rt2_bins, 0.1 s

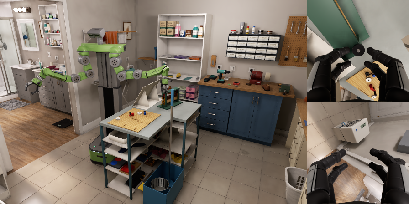R 547 -554 265, 56 -43 -70, 56 -43 71, 53, tips 19 -34 146, 18 35 146, -18 35 146, -18 -34 146. L -4 728 206, 0 0 -100, 85 53 0, 37, tips 19 27 146, 18 -26 146, -18 -24 146, -18 24 146. Base. Camera 2126 1155 896, -91 -24 -35, -25 97 1

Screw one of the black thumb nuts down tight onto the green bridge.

0 128 128 128 128 128 128 147 128 128 128 128 128 128 128 128 128 128 128 128 128 128 128 128 128 128 186 128 128 128 128 128 128 128 128 128 128 128 128 128 128 128
